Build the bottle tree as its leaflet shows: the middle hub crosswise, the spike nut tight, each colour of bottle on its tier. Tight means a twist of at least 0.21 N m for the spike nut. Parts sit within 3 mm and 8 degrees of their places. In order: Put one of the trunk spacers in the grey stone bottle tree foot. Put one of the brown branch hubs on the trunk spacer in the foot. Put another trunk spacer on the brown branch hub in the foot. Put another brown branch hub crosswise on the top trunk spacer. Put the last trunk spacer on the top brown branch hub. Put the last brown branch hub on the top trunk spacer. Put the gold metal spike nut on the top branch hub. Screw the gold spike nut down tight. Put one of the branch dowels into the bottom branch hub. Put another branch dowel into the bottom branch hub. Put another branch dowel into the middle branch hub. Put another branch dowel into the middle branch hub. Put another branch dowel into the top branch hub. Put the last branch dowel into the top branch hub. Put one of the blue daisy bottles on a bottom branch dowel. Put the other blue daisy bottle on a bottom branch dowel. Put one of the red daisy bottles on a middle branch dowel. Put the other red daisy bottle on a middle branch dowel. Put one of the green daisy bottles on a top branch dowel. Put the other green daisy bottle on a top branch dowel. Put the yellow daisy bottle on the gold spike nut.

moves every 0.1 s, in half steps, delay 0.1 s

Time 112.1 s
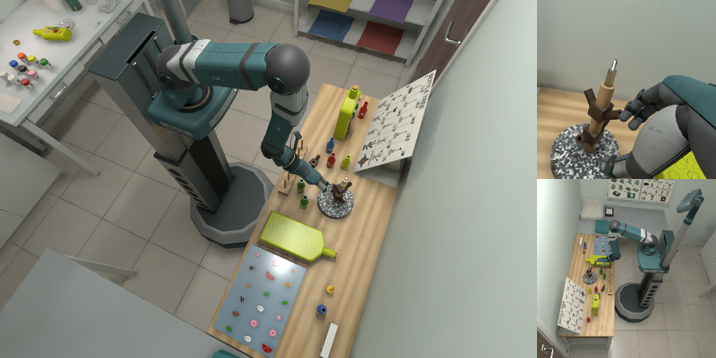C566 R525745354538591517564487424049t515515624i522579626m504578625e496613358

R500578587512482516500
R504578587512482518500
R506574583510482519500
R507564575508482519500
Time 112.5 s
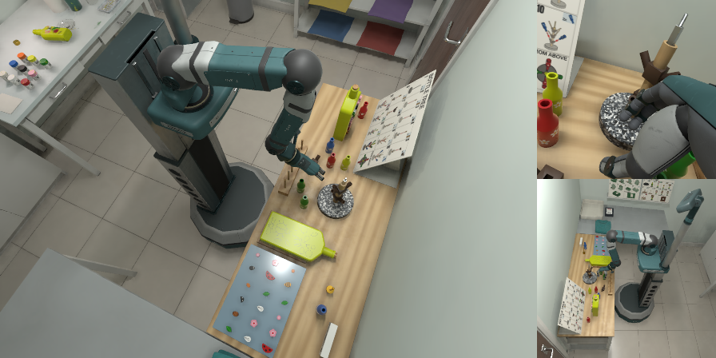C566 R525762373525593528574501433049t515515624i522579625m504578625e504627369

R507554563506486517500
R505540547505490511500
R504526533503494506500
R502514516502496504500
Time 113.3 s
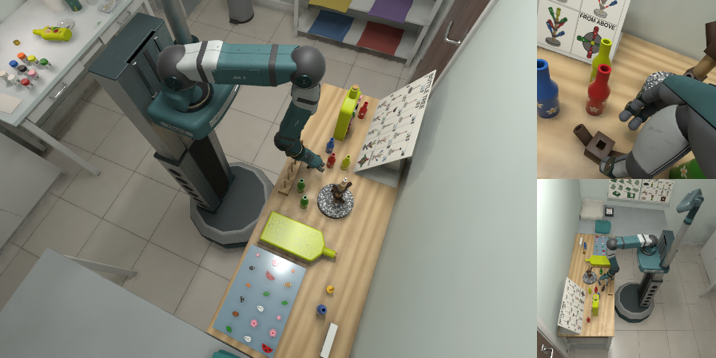C566 R525774387511593534580512441049t515515624i522579625m504579625e509635381

R509534513500496500500
R508542515500496500500
R506540515500496500500
R503534510500496500500
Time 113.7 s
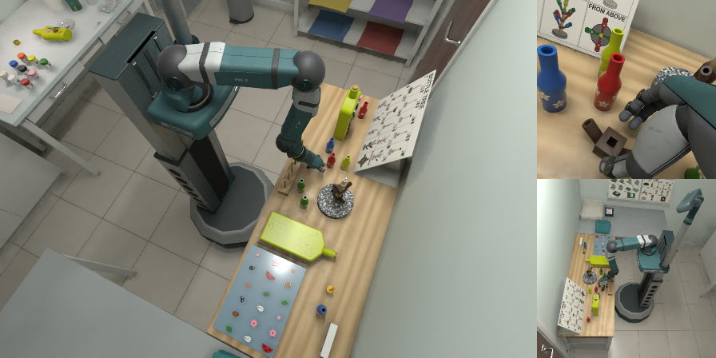C566 R527781389510593535581513443050t515515624i522579625m504579625e509641383

R501524506
R500512504
hold
hold
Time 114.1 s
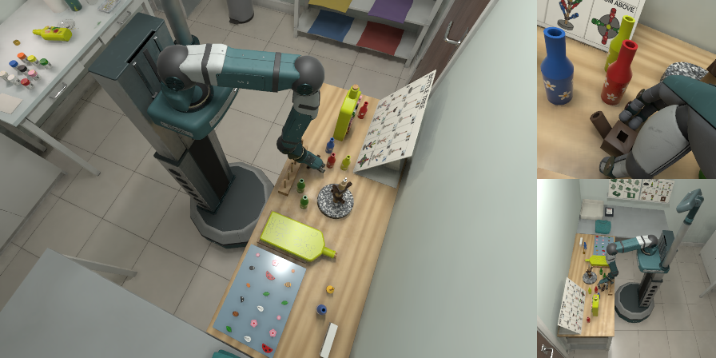C566 R527785391509593535582513445050t515515624i522579625m504579625e509646384

hold
Rt500505500i499495500m501495500
hold
R500500500t500505500i500495500m500495500
Rt500504500i500495500m500495500
Rt500504500i500495500m500495500
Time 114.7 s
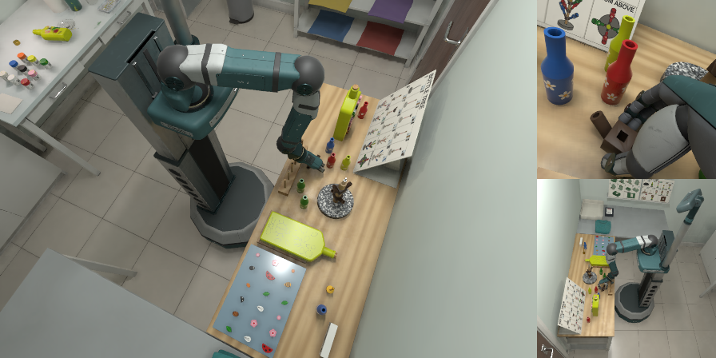C566 R527785391509593535582513445040t515519624i521574626m504574625e509646384

Rt500504500i500494500m500495500
Rt500504500i500494500m500495500
Rt500504500i500494500m500495500
Rt500499500i500499500m500495500
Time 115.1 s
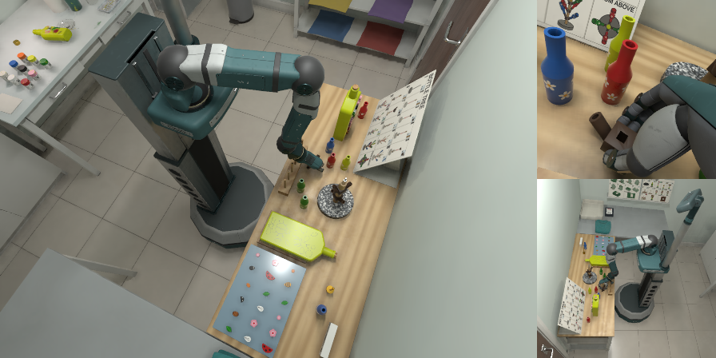C566 R527785391509593535582513445030t515523624i521568626m504568625e509646384

Rt500501500i500498500m500499500
Rt500507499i500495499
Rt501513497i500492498m500499499
Rt501516496i500491497m500496498
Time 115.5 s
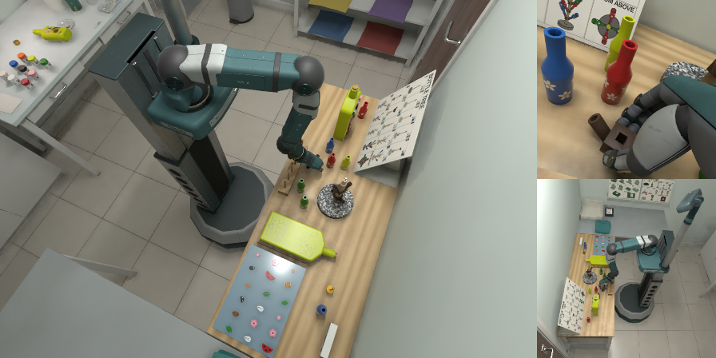C566 R527785391509593535582513445028t515523625i521566626m504566626e509646384

Rt502514497
R500486502i499489497m500495498
R500462504502502498500
R500434514506506499500t501514497
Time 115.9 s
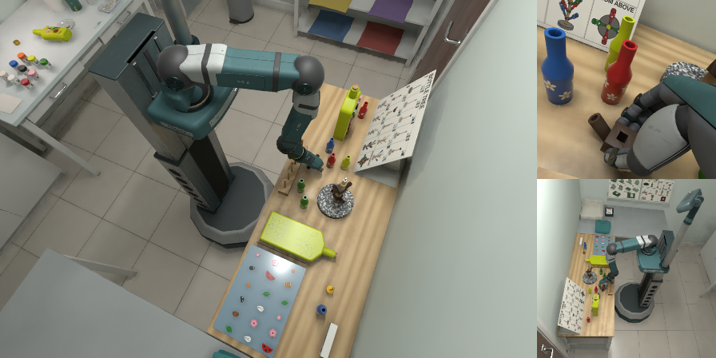C566 R527784391509593535582513445026t515525624i522566626m504566625e509645384

R497414530514512500500
R500414554513504495500
R508430584506484487500
R514458604496464481500
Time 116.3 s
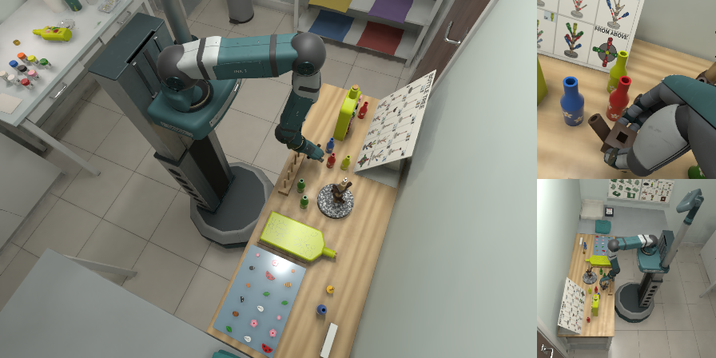C566 R527768397513590541580515442026t515525624i521565626m504566625e509630389

R519488615488452480500
R517526609487454488500
R511564592490466503500
R506584569494478513500
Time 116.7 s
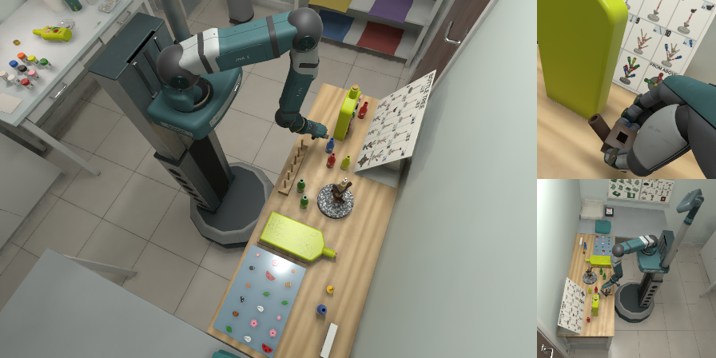C566 R530765419511592538595502467026t515525624i521565626m504566625e507630407

R503584547496488518500
R501568528498496514500
R501548512
R500530502
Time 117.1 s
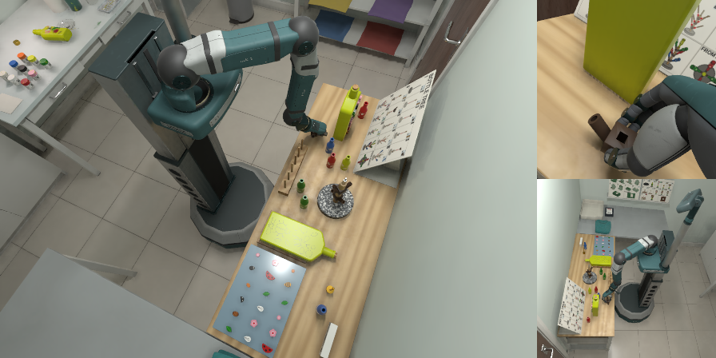C566 R531782430497593536597511477026t515525624i521565626m504566625e507643415

hold
R500502500
hold
hold
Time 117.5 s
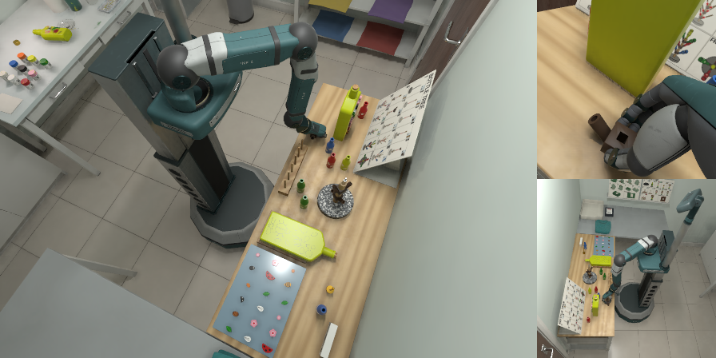C566 R531785430497593536597512477027t515524625i521565626m504566625e507646415

Rt501507499i500495499m500498500
Rt501500500i500499500m500499500
Rt500498500i500502500m500502500
Rt500498500i500503500m500503500
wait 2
R500500500496494500500i500503500
R500500502491484495500t500501500i500502500m500501500
